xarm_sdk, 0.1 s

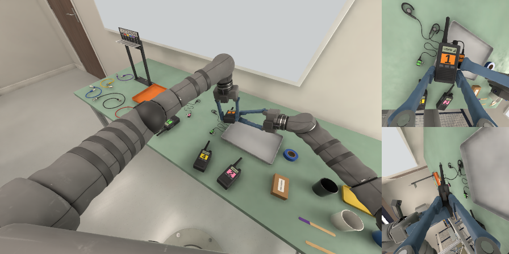R 641 -180 130, 48 81 -34, -32 -20 -92, 19. L 626 -121 135, -6 -29 -95, -27 -92 30, 54. Camera 99 9 625, 67 8 -74, 11 -99 0
right.set_servo_cartesian([641.1, -180.0, 129.8, -110.4, 9.6, -34.0])
right.set_gripper_position(127)
left.set_servo_cartesian([625.9, -120.9, 135.0, 162.8, -1.3, -15.7])
left.set_gripper_position(368)

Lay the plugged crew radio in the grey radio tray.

right.set_servo_cartesian([622.2, -212.2, 151.1, -110.4, 9.6, -34.0])
left.set_servo_cartesian([621.5, -119.9, 141.6, 162.9, -1.8, -16.0])
left.set_gripper_position(301)
